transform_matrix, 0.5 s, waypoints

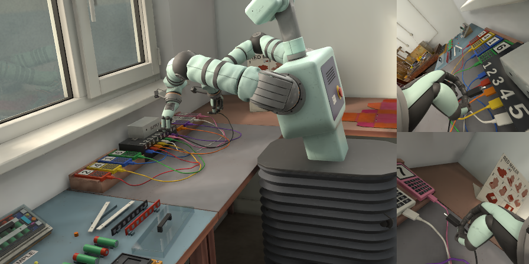R 516 -304 68, 11 -1 -99, -8 -100 0, 0, tips 15 33 90, 16 46 92, 5 37 59. L 564 56 94, 9 3 -100, 29 -96 0, 0, tips 14 -30 91, 18 -42 92, 6 -37 59. Base. Camera -233 1386 573, 43 -85 -30, -90 -42 -8
right matrix: 0.990 -0.082 0.113 0.516 -0.081 -0.997 -0.011 -0.304 0.114 0.002 -0.993 0.068; gripper: 0.000; thumb: 0.015 0.033 0.090; index: 0.016 0.046 0.092; middle: 0.005 0.037 0.059
left matrix: 0.952 0.292 0.088 0.564 0.291 -0.956 0.027 0.056 0.092 0.000 -0.996 0.094; gripper: 0.000; thumb: 0.014 -0.030 0.091; index: 0.018 -0.042 0.092; middle: 0.006 -0.037 0.059
base: 0.000 0.000 0.000

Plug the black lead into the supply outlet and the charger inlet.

right matrix: 0.990 -0.087 0.110 0.516 -0.086 -0.996 -0.013 -0.303 0.111 0.003 -0.994 0.068; thumb: 0.015 0.037 0.088; index: 0.016 0.042 0.089; middle: 0.005 0.037 0.058
left matrix: 0.940 0.331 0.086 0.597 0.329 -0.944 0.033 0.056 0.092 -0.003 -0.996 0.094; thumb: 0.016 -0.035 0.089; index: 0.017 -0.037 0.089; middle: 0.006 -0.037 0.060
